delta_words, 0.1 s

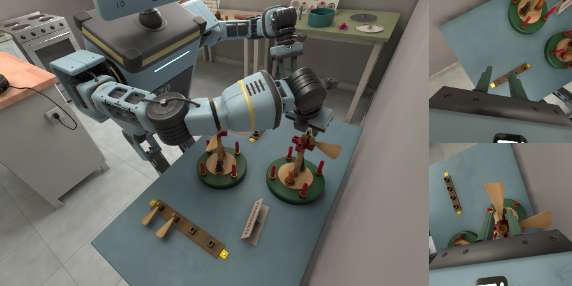R 239 465 501, 31 89 33, 73 0 -68, 28. L 249 458 811, 9 91 -41, -97 0 -22, 36. Base. Camera 700, -7 70 71, 99 10 0

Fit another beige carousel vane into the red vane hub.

R left 7 up 22 near 4 L right 0
